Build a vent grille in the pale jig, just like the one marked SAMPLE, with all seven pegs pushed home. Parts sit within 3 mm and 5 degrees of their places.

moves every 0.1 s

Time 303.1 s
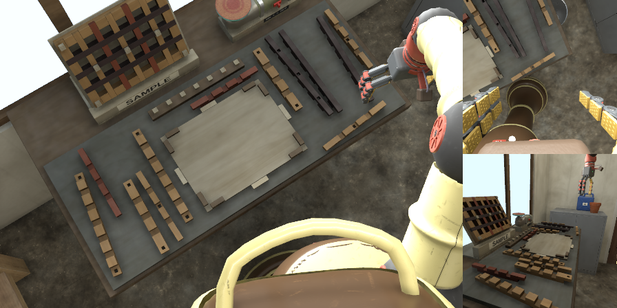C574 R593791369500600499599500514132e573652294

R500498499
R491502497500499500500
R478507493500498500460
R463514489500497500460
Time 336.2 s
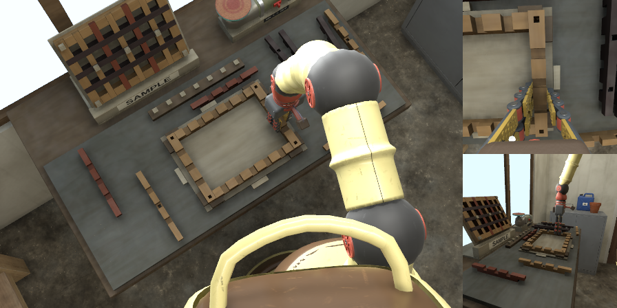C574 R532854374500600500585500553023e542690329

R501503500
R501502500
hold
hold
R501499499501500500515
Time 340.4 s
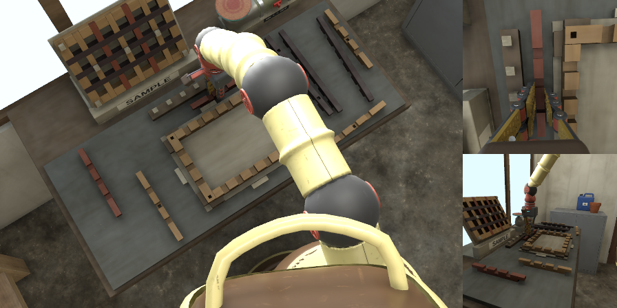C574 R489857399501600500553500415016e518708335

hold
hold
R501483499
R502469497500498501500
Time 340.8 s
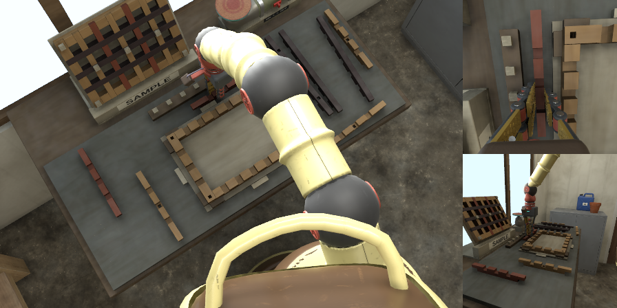C574 R489856399501600500553499415015e518707335

R507462490500488501500
R514468480500477500500
R519478474500468499500
R521487470500464499500
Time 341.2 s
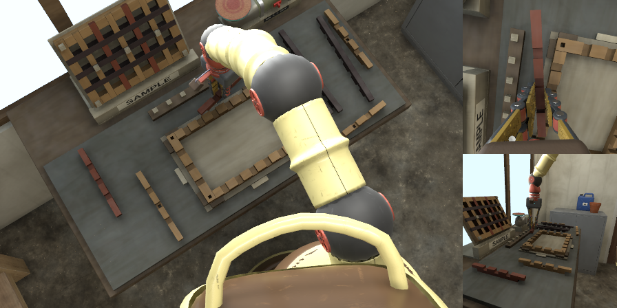C574 R494843392500600501575501434015e522693329

R522495468499462499500
R521496469499461500500
R521498468499461500500
R522499467500461500500
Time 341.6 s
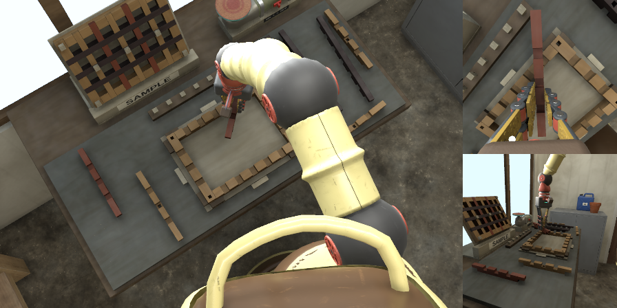C574 R502842379500600500599501484015e526686323

R522501468500462499500
R521503469500463499500
R518505473500467499500
R515507478500473500500
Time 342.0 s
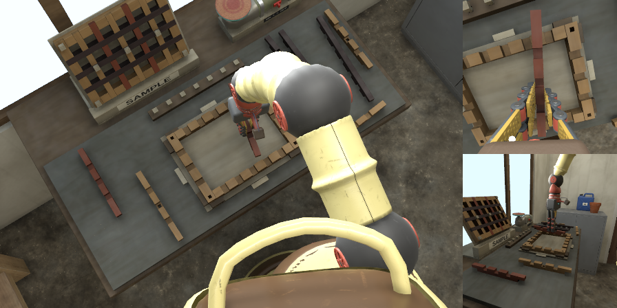C574 R510844366500600501593500536015e530682319

R511509485500482500500
R507510491500490500500
R503506496
R501501498500498500500
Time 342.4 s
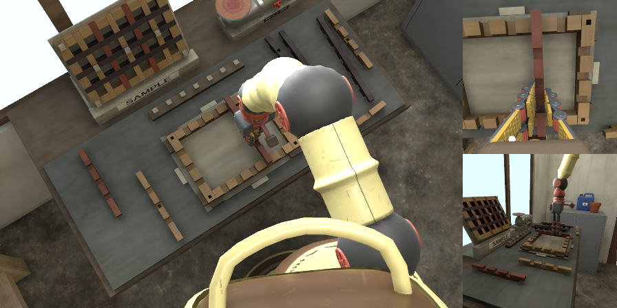C574 R513848362500600500585500552015e530684320

R501498499
R501498498500500500500
hold
R501498499
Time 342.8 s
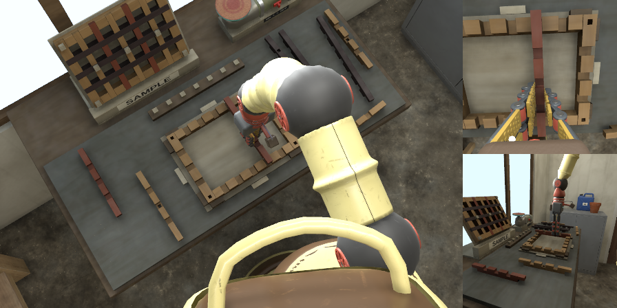C574 R513848362500600500585500553015e530684319

R501499500
R501505500
R501510499
R501510499
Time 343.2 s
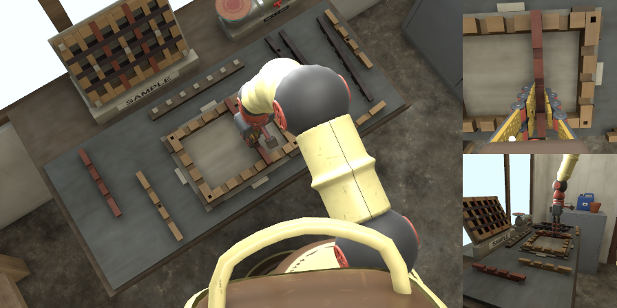C574 R513851362500600500585500553015e530686321

R500507500
R501503498
hold
R502499499
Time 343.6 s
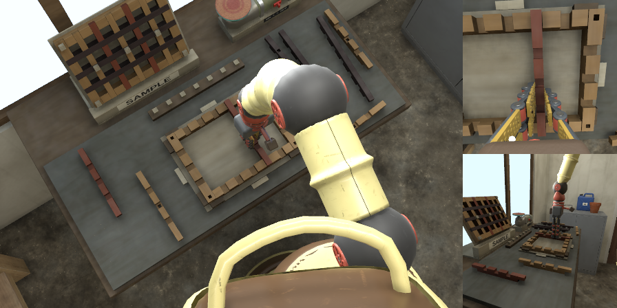C574 R513853362500600500585500553015e529687322

R502499500
R502500500
R501501500
R500503500
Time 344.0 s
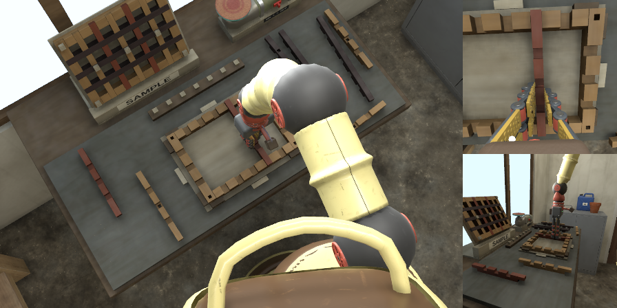C574 R513854362500600500585500553015e529688322

R500504499
hold
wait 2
R502499499500500500514
R501499499500500500510
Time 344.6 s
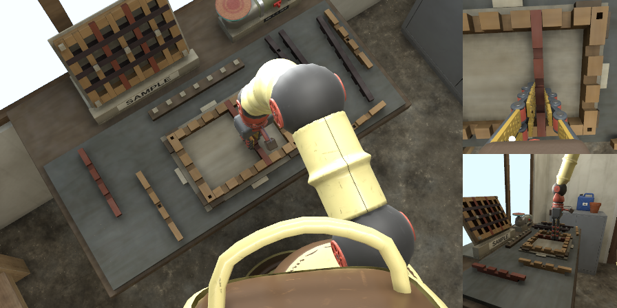C574 R513855362500600500585500553015e529689323

R501499499
hold
hold
hold
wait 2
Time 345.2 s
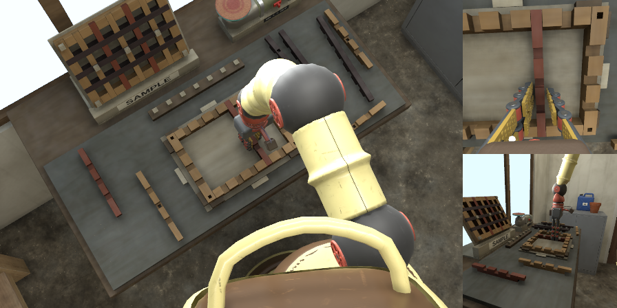C574 R513855362500600500585500553025e529690323

R501483499
R498469496500500500503
R481468484
R464478467
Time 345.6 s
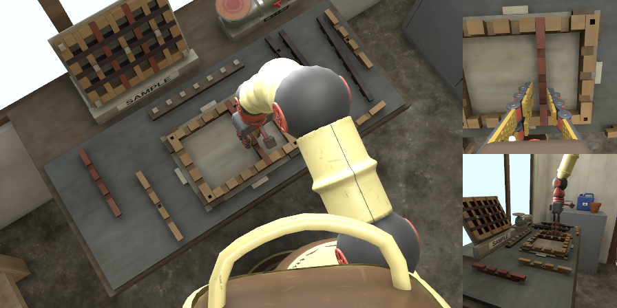C574 R510846360500600500585500553025e528682317

R453487458
R450492457
R450496457
R450497456499499501500
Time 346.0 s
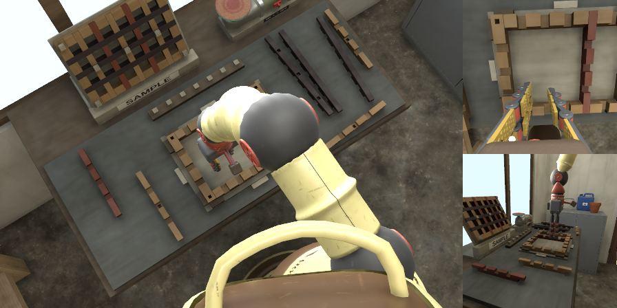C574 R489843343501600501585499553028e515679306

R451499456
R451500456
R450502456
R451504457
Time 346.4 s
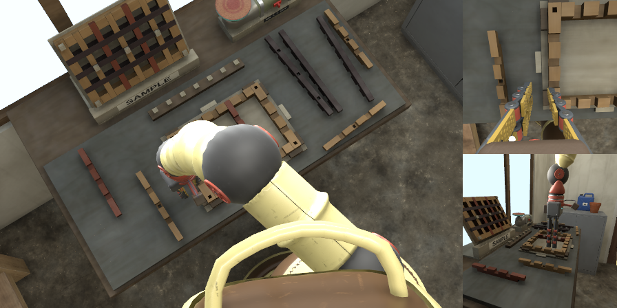C574 R468843325501600501584499554028e502680295

R458507462
R467510470499499501500
R481513482
R493514493
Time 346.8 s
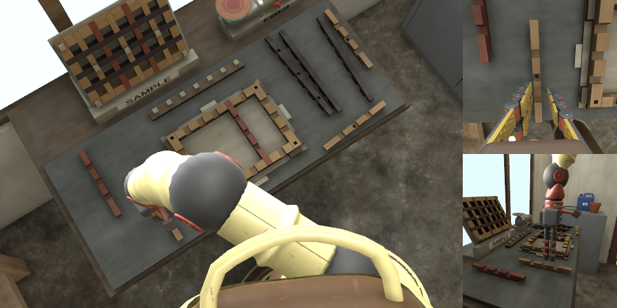C574 R454848313502600501584498554028e492684288

R500509498
hold
R501498499
hold
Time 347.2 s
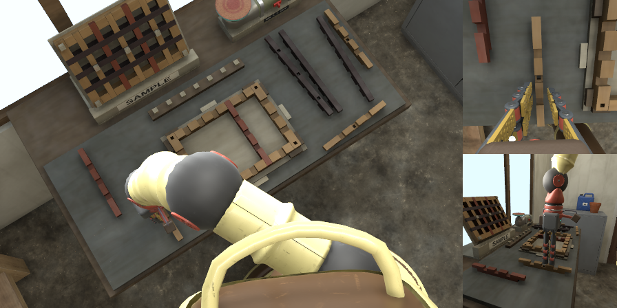C574 R453850313501600500584500554028e491686289

R501500499
R501507499
R501513499
R500514499
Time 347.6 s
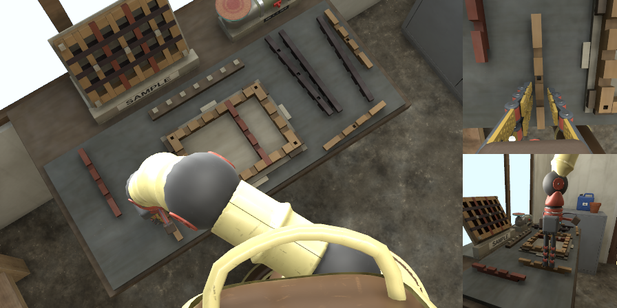C574 R453854313501600500584499554028e490689290

R500510500500500501472
R501505499
R502501499
hold
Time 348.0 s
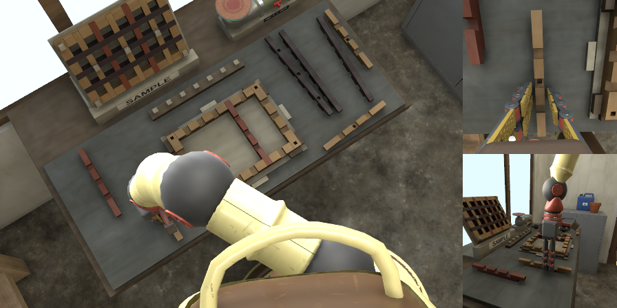C574 R453857313500600500584500554028e489691290

R501499499
hold
hold
hold
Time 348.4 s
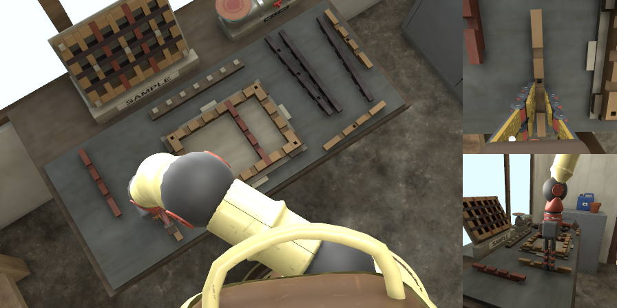C574 R453857313500600500584500554016e489692290

hold
R501484499
R503470501
R512463512
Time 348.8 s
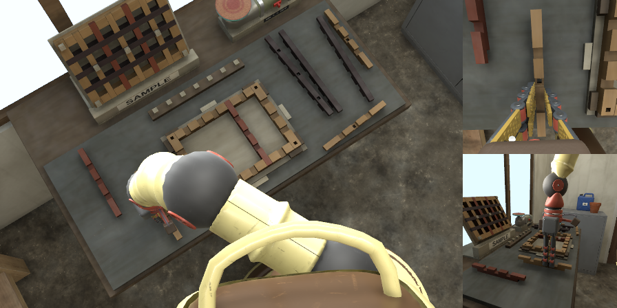C574 R453852313500600500584500554015e491687289

R525467523
R536478535
R543489542500501499500
R544498544
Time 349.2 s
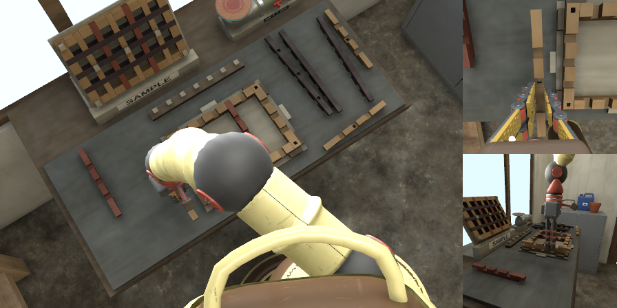C574 R466843326499600499584501554015e503680296

R542501542
R537505536
R531507528
R520510518
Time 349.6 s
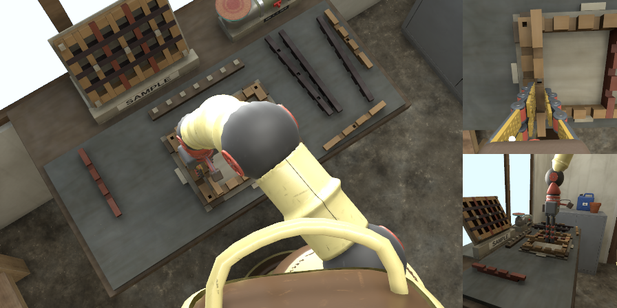C574 R481845342500600499584501554015e511681306

R511510509501501500500
R504506502
R502501499
hold
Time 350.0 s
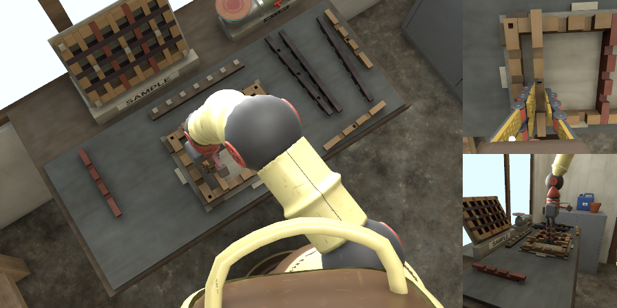C574 R484848344500600500585500553015e512684308

hold
R501505500
R501511500
R501512500
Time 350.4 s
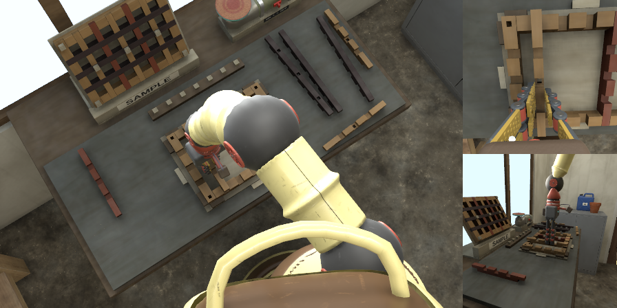C574 R484851344500600499585500553015e511686310

R499507500
R501503498
R502500497
R502499498
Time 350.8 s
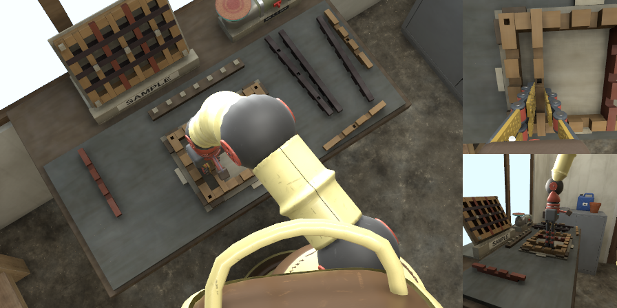C574 R484853344500600500585500553015e510688310

R502499500
R502500501
R501501501
R501503500
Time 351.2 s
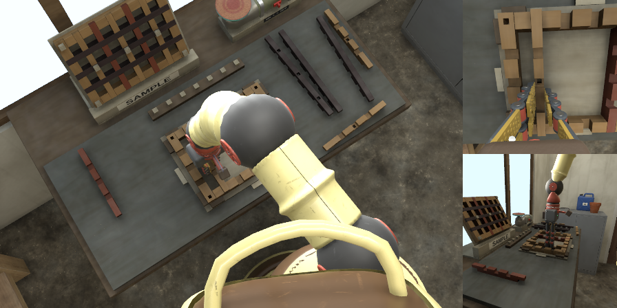C574 R484854344500600499585501553015e510688311

R501504499
hold
hold
hold
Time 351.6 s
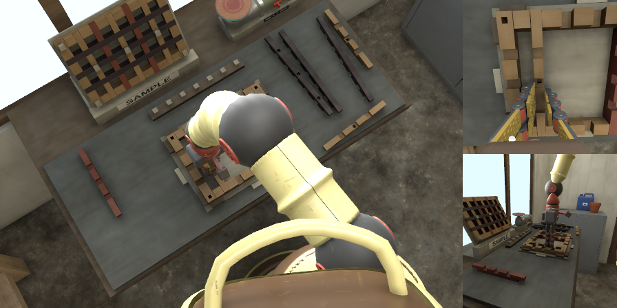C574 R484855344500600499585500553015e510689311

R501499499501500500515
R501499499500500500510
hold
R501499499
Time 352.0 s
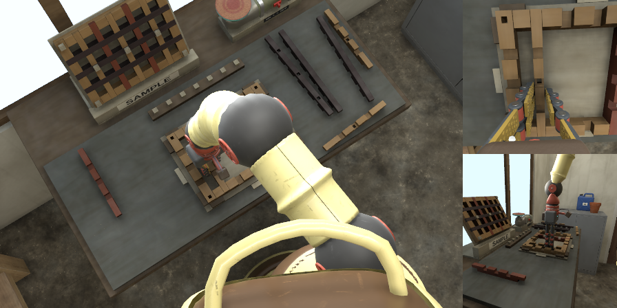C574 R484855344500600499585500553024e509690312

hold
hold
hold
hold
R501484499
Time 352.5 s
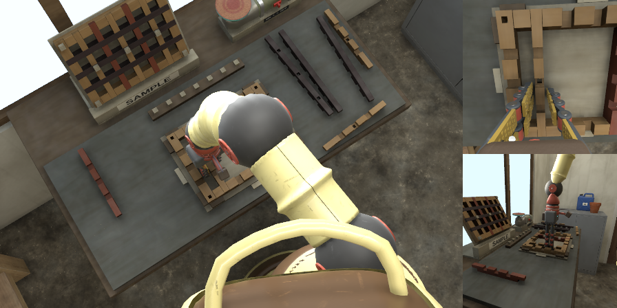C574 R484855344500600499585500553025e509690311

R498471498501500500503
R479468495
R458477489
R443485487
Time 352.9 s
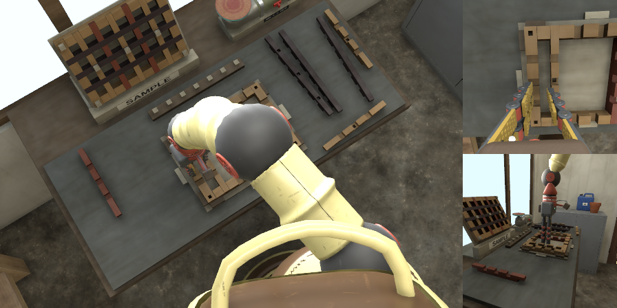C574 R476845342500600500585500553026e508683305

R438492487499500500500
R438495487
R439496487
R439497486
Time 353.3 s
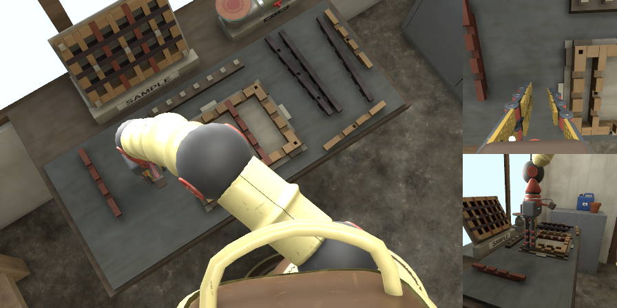C574 R446843337501600500585499553028e495687299

R439499486
R440502486
R442504487
R449507488
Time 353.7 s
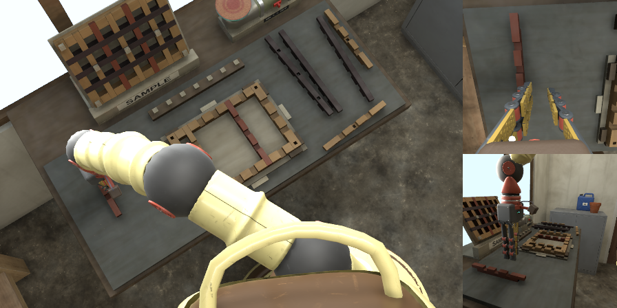C574 R420845332501600500585499553028e482696295

R460510490
R479512494
R493512498
R501507500
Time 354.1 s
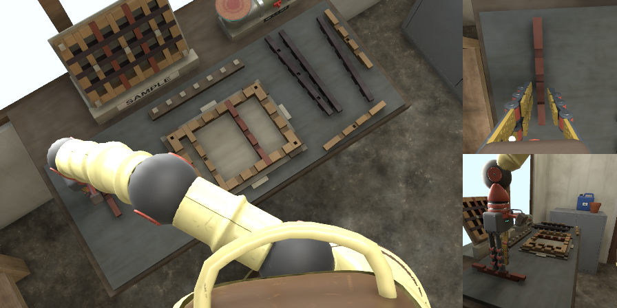C574 R412850330501600500585499553028e475704294

hold
hold
hold
R501507499
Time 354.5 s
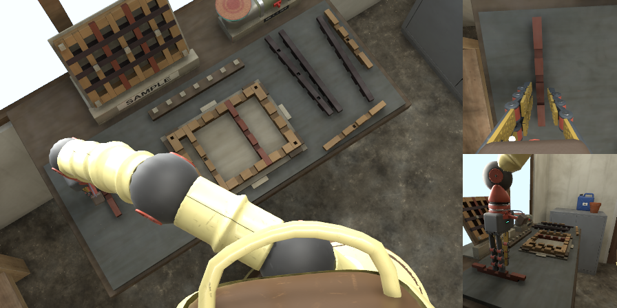C574 R412851330500600500585500553028e475705294

R502514499
R502515499
R501510500501500500472
R502505499
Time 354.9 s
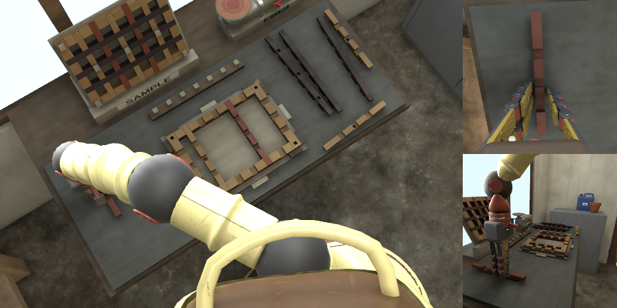C574 R412857330501600500585499553028e474709295

R502501499
R501499499
hold
hold
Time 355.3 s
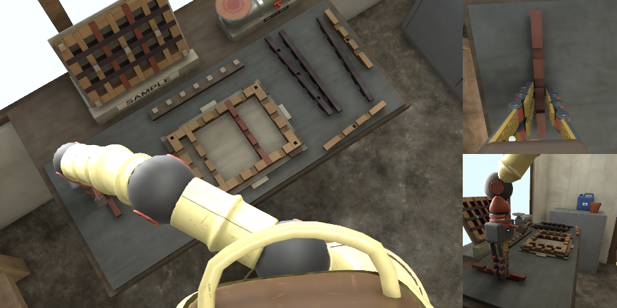C574 R412857330501600500585499553017e474710295

hold
hold
hold
R502484499
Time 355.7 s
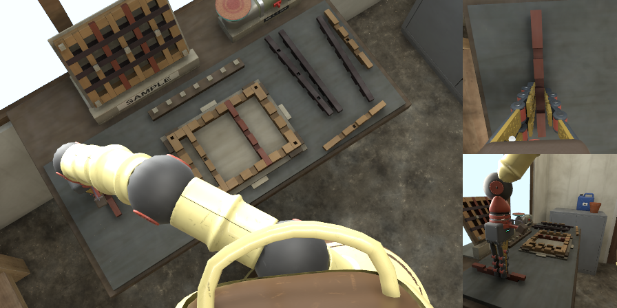C574 R412857330501600500585499553015e474710295

R504470500
R517463504
R535468507
R550478512
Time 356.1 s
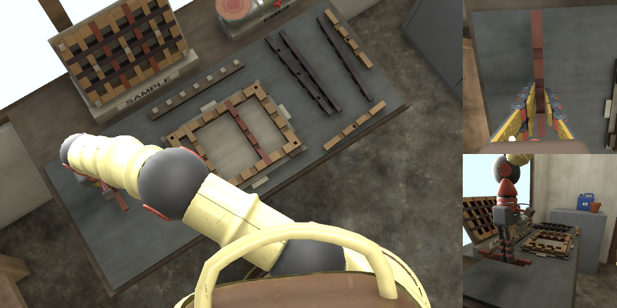C574 R421844332500600501585500553015e480698294

R557486515
R561494515
R561495515
R562497515
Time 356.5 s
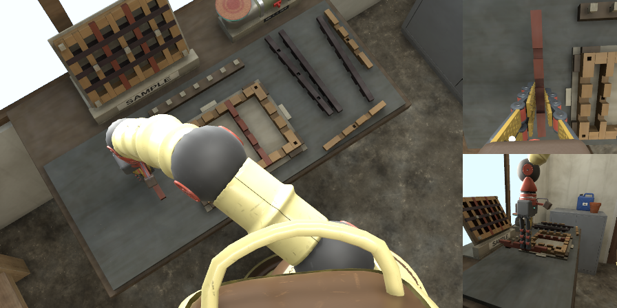C574 R446842339500600500585500553015e493688299

R562498515
R563499514
R562500515
R562502515
